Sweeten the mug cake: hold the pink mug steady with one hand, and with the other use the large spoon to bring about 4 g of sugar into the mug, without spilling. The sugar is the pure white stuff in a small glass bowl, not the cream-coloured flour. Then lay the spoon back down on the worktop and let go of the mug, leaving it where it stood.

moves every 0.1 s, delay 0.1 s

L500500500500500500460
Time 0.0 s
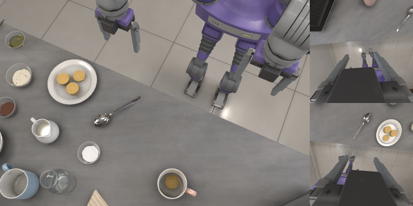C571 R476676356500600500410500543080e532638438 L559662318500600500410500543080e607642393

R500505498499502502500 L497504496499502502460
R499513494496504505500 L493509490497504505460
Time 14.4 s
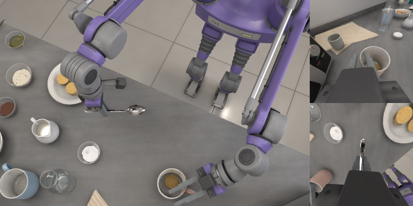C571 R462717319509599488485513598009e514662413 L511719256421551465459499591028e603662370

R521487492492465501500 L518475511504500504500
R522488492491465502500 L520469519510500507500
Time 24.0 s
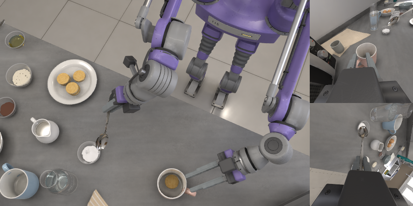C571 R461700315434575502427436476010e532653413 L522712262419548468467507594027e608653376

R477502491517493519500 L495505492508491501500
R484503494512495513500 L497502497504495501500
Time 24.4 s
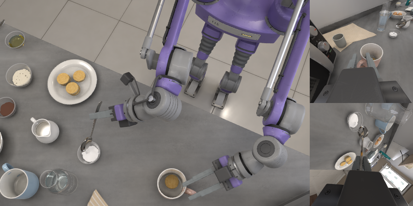C571 R453701311420559509443429458010e532660406 L520713260421550465459500591027e607655375

R498503499
R499502500500500501500
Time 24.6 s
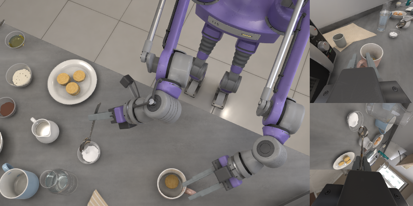C571 R453702311419558509444429456010e532660406 L520713260421550465459500591027e607655375

hold
hold
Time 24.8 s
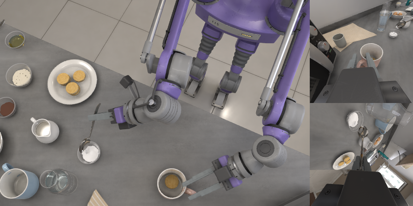C571 R453702311419558509445429457010e532660406 L520713260421550465459500591027e607655375

hold
L492504497
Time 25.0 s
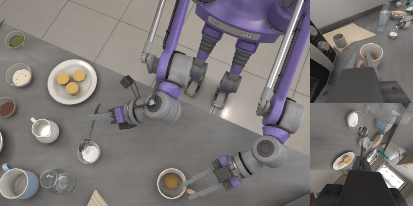C571 R453702311419558509445429457010e532660406 L520713260421550465459500591027e607655375

R500501500 L485509494
R498507500501498501500 L481512492
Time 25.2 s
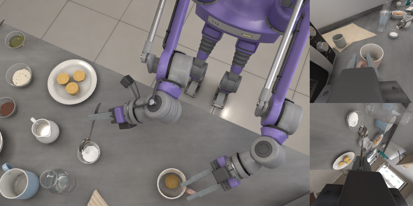C571 R453702311419558509445429457010e532660406 L517715259421550465459500591027e606657373

R497513500503497502500 L482512492
R497516500503497502500 L485509494
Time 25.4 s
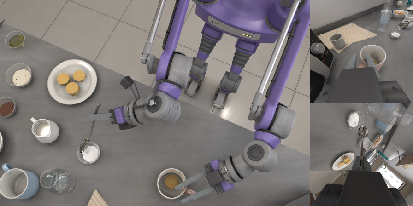C571 R452705311418556508447429454010e532660406 L513717257421550465459500591027e604660371

R497516499502498501500 L490506496500500500473
R498514499502498501500 L496503498
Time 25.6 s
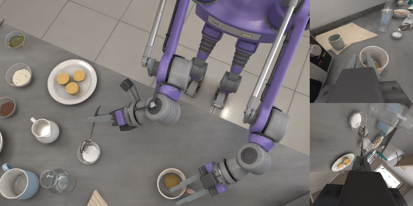C571 R452708311417555507448429452010e532660406 L511719256421550465459500591027e602662370

R499511499 L499501499
R500509499500500500500
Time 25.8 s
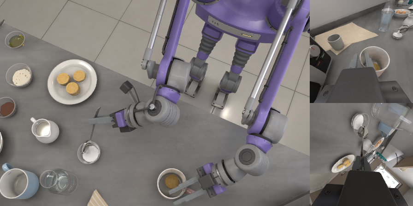C571 R451711311417555507449429450010e531661406 L511719256421550465459500591009e602662369

R500508498
R501508498497502499500
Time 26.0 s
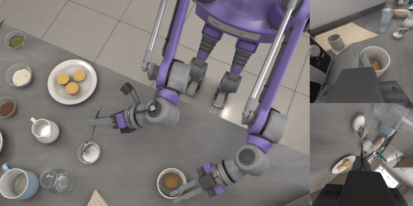C571 R451713310417555507449429451010e531662405 L511719256421550465459500591009e602663369

R503508500494504499500
R505509502490506499500
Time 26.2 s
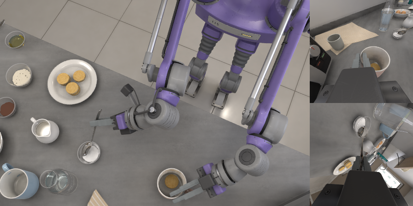C571 R452714310417556507447428455010e531662405 L511719256421550465459500591008e602662369

R507511503486508498500
R507511503484510497500
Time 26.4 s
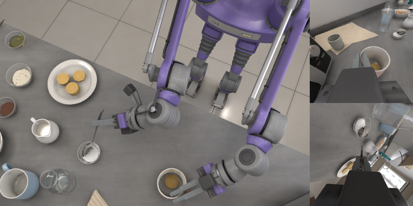C571 R453717311418557506444424466010e532661406 L511719256421550465459500591008e602662369

R506510503484510496500
R505509502485510494500
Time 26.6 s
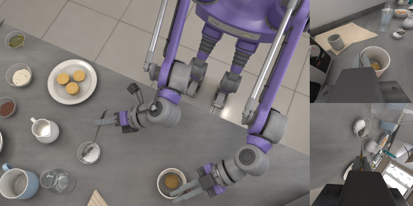C571 R455719312420560505440423479010e532660406 L511719256421550465459500591008e602662369

R505508501486509492500
R505505500487509490500
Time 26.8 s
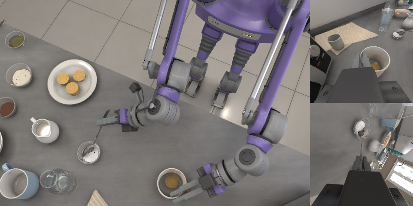C571 R456721312424565504435425491010e531659407 L511719256421550465459500591008e602662369

R504503499489510488500
R504502498490510487500
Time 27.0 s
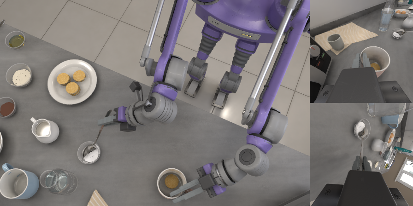C571 R457721312431572504428431503010e530659407 L511719256421550465459500591008e602662369

R504502498491510487500
R504500498491510486500
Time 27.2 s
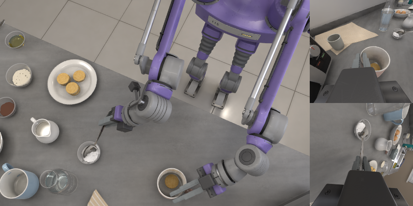C571 R457722311438579504422438513010e529660407 L511719256421550465459500591008e602662369

R503499498491509486500
R503500498491509486500
